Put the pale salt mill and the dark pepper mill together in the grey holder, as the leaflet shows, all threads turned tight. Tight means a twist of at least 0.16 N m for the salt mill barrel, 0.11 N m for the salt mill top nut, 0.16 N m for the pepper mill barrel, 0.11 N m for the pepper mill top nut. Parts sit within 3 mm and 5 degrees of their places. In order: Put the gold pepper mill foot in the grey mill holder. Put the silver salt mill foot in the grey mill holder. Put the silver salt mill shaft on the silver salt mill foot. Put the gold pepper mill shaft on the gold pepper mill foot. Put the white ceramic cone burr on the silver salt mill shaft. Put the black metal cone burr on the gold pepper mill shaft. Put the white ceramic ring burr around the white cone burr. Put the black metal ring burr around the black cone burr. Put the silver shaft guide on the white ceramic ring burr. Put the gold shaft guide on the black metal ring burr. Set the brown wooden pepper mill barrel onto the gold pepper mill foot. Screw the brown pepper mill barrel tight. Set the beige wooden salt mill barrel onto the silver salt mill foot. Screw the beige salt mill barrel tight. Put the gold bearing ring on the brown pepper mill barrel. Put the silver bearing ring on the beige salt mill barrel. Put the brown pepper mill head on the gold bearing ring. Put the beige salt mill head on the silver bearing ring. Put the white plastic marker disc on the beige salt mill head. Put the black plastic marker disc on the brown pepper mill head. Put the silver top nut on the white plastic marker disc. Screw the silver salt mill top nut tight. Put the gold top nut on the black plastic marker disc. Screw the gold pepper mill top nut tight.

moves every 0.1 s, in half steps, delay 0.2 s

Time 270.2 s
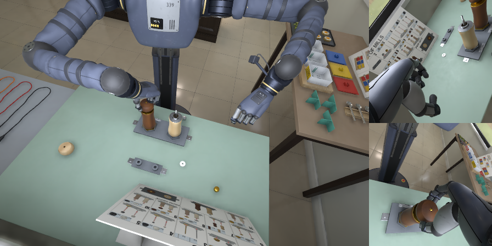C557 R475635358500600499563501578048t515514624i523577625m506577625r490543556l478542551e394599371 L563630343500600500575500566025t516481607i516425607m506457574r490459566l479461560e623568424

R498504500
R498506500
R500508500
R500508500
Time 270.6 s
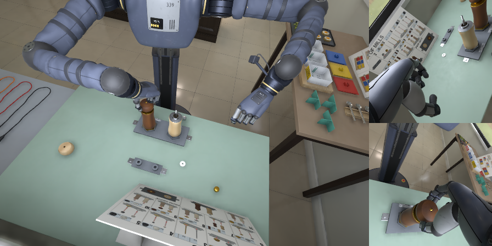C557 R475635358500600499563501578048t515514624i523577625m506577625r490543556l478542551e394599371 L563630343500600500575500566025t516481607i516425607m506457574r490459566l479461560e623568424

R500508500
R500506500
R500506500
R500506500
